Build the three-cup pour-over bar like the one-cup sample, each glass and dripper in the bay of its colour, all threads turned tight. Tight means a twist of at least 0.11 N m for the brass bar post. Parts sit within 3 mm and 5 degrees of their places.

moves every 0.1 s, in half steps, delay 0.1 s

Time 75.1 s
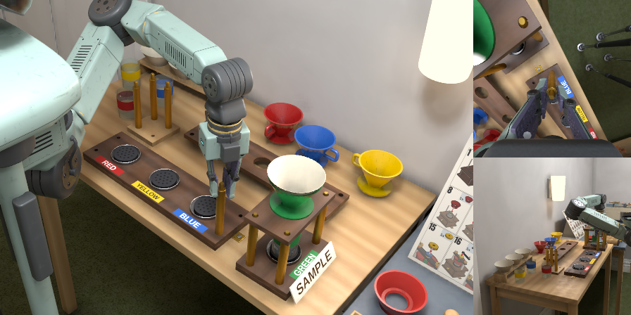C539 R505692457500600500406500466017e447637525

hold
hold
hold
R502500501500546500500
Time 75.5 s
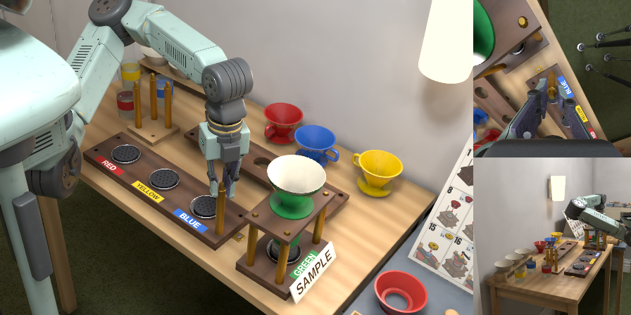C539 R505692457500600500406500466016e447637525

R502500501500592500500e527552515
R502500501500614500500
R502500501500616500500
R502500501500618500500e517536508
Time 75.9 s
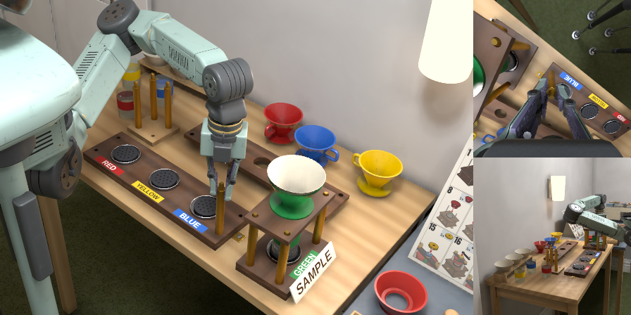C539 R505692457500600500400500506016e451644527

R502500501500620500500e509520504
R502500501499620498500e499506502
R502500501500620500500e496492499
R502500501500616500500e498498501
